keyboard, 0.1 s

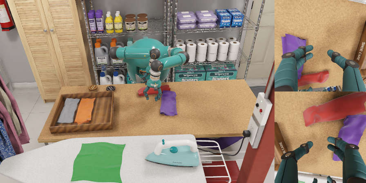R 42 956 1430, -14 99 1, 99 14 2, 38, tips 0 -28 146, 12 27 147, -12 27 147. L 45 957 1258, -14 99 -5, -99 -14 -3, 38, tips 0 28 146, 12 -27 147, -12 -27 146. Base. Camera 1102, -3 58 81, 100 5 0

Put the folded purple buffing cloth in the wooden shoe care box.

B -1 14 -0.1
